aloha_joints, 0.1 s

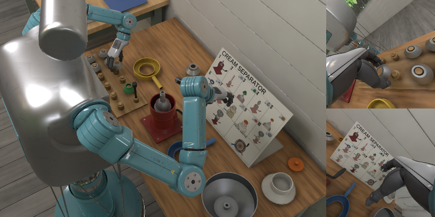R joints 45 36 -32 125 32 -103 45, 480 -207 290, 0 0 -100, 100 0 0, 96, tips 15 -12 123, 21 106 124, 4 106 125. L joints 54 55 -73 76 99 -93 -136, 350 370 75, -1 -1 -100, 87 49 -1, 53, tips 15 -13 125, 22 -80 125, 4 -81 125. Torso joints 343. Base. Camera -68 -804 1333, 30 53 -80, 86 -51 -1
[0.935, 0.963, -1.274, 1.318, 1.733, -1.621, -2.365, 0.55, 0.015, -0.013, 0.125, 0.022, -0.080, 0.125, 0.004, -0.081, 0.125, 0.780, 0.636, -0.564, 2.173, 0.562, -1.791, 0.787, 1.00, 0.015, -0.012, 0.123, 0.021, 0.106, 0.124, 0.004, 0.106, 0.125, 0.343, 0.000, 0.000, 0.000]

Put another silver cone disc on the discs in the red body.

[0.966, 0.936, -1.250, 1.456, 1.749, -1.644, -2.190, 0.40, 0.015, -0.017, 0.124, 0.021, -0.078, 0.125, 0.004, -0.080, 0.125, 0.780, 0.636, -0.564, 2.174, 0.562, -1.791, 0.787, 1.00, 0.015, -0.012, 0.123, 0.021, 0.106, 0.124, 0.004, 0.106, 0.125, 0.342, 0.000, 0.000, 0.000]
